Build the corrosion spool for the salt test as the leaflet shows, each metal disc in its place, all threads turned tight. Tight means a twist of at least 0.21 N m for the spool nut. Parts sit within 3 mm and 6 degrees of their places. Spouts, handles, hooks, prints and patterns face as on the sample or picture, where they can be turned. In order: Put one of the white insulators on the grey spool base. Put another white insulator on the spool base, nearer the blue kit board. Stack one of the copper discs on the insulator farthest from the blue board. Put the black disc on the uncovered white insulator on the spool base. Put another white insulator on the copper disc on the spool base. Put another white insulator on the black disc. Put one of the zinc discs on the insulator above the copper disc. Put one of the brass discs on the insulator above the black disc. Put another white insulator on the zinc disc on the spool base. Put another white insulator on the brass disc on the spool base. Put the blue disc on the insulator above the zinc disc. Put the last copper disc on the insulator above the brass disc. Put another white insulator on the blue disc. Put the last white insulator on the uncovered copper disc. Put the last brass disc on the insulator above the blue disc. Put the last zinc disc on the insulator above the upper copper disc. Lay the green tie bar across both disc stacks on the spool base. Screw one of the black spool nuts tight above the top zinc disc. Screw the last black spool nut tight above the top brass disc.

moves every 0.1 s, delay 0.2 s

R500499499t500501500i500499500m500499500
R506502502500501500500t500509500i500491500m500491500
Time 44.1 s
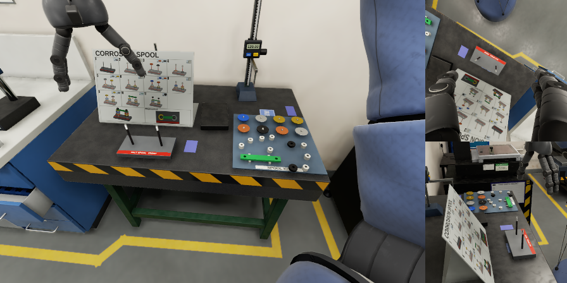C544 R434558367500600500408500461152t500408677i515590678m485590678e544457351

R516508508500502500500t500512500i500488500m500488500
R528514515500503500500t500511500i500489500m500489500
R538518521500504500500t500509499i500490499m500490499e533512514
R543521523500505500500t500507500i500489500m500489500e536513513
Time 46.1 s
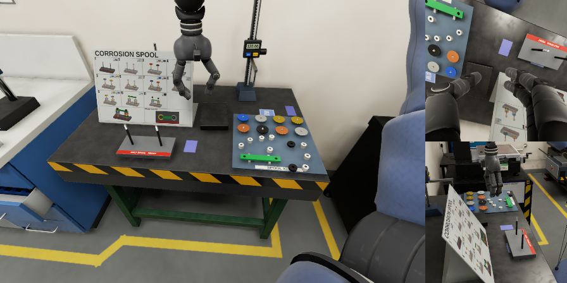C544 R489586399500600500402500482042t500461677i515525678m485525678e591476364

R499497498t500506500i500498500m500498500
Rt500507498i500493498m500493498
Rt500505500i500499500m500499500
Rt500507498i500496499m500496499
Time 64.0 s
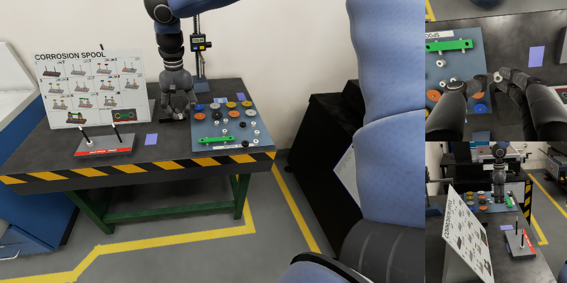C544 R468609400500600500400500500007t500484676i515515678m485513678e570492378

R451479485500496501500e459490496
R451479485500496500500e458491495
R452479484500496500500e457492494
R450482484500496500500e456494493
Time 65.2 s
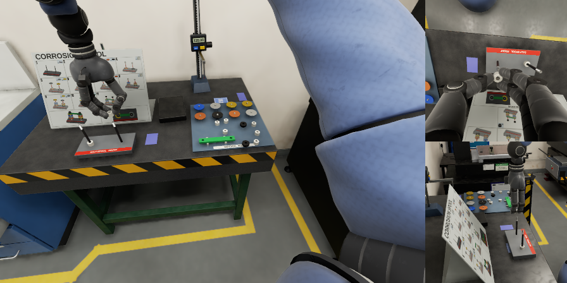C544 R417597384500600500401500485007t500484676i515515678m485513678e524485370

hold
R501504495
R503509493
R502511494
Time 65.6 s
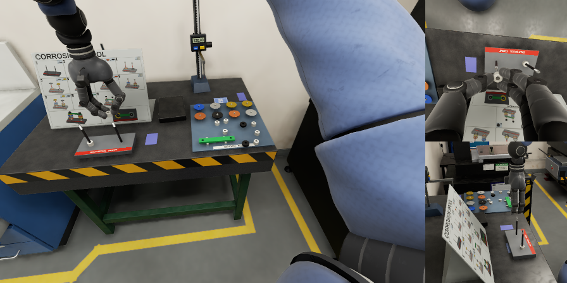C544 R416597383500600501401500485007t500484676i515515678m485513678e524486371

R501510497499500500500
R500509499
R500508499
R499512499e497506503
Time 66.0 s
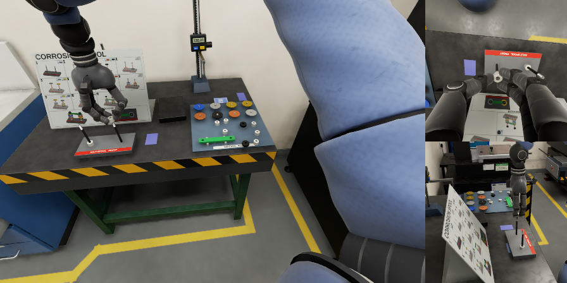C544 R417602382500600500401499485007t500484676i515515678m485513678e524489373

R499518499
R500528499
R500536498
R500538499
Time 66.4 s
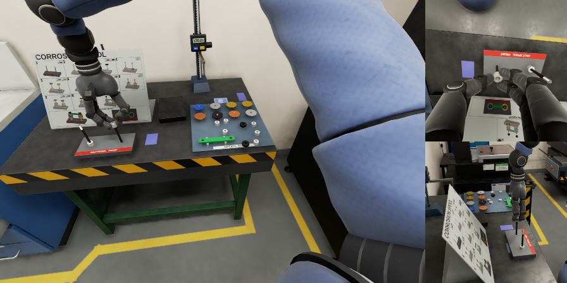C544 R417610382500600500401500485007t500484676i515515678m485513678e523493375

R500534498e495521509
R499524498e495514505
R499515498t500505498i500495498m500496498
Rt500502500i500498500m500499500
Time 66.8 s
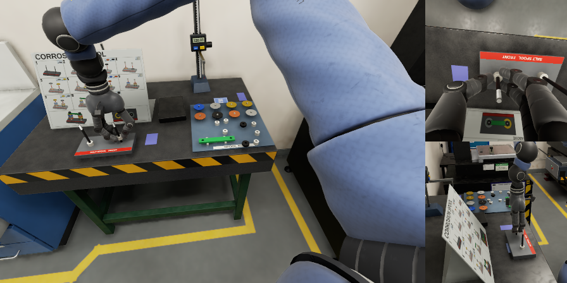C544 R417625382500600500401500485007t500484676i515515678m485512678e521500378

R500501499t500499500i500501500m500501500
Rt500498500i500502500m500502500
Rt500497500i500503500m500503500
hold
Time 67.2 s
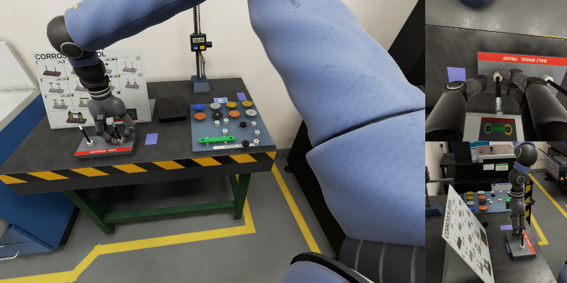C544 R417626382500600500401499485010t500483676i515516678m485514678e520501378

Rt500498500i500502500m500502500
hold
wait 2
R500483499t500496500i500503500m500505500
R500467499t500487500i500512500m500514500
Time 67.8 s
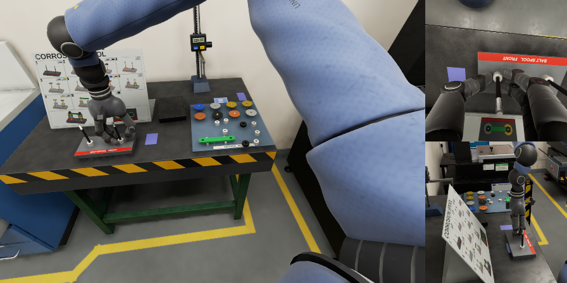C544 R417626382499600500401499485014t500480676i515518678m485516678e521502378

R499452498t500483500i500517500m500519500e505475489
R500447499e505471486
R503445502e508471486
R510450505500498500500m500504500e513475488
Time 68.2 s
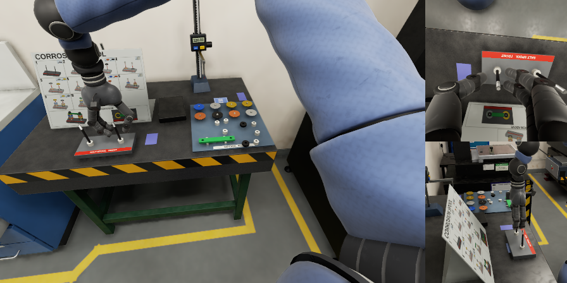C544 R417609382499600500401499485045t500465676i515532678m485532678e523492374

R525468514500496500500e524483495
R540489523500494499500
R547504527500494499500
R547510527500493499500e539505509
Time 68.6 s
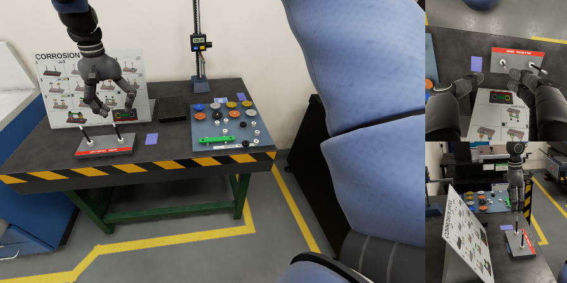C544 R427596388499600500402499480050t500463676i515536678m485536678e534483372

R545514525500493500500e537506508
R545516524500493500500e536508508
R545517525501494499500e535510508
R545518526501494499500e534511507
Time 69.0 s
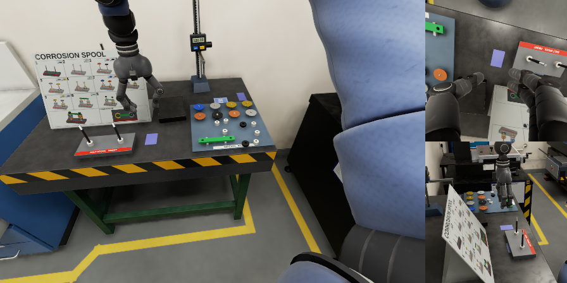C544 R446602400499600500405499470051t500463676i515536678m485536678e551486375

R545518525500494500500e533511505
R545518525500493500500e533511504
R546517525501493499500e532511504
R545517525501494499500e530512504
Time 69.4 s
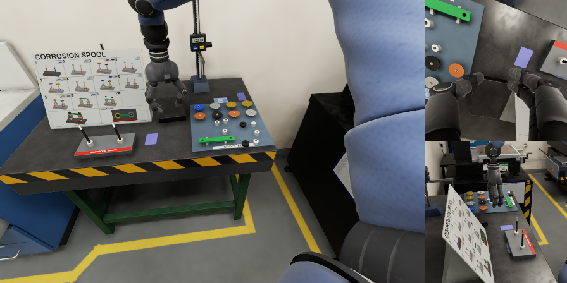C544 R465610411499600500408499461051t500463676i515536678m485536678e565489377

R543519524500494500500
R541521523500494500500e532528509
R532520518501495499500e525528509
R521517511501497499500
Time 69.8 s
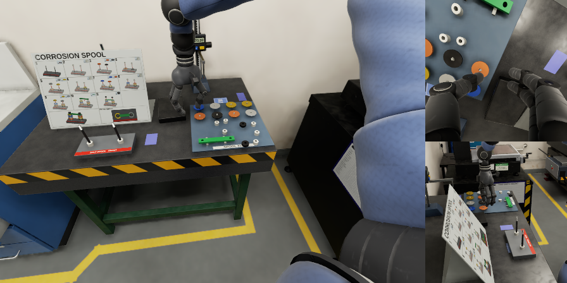C544 R485619423499600500412499452051t500463676i515536678m485536678e579496379

R508509504
hold
R499498499
hold
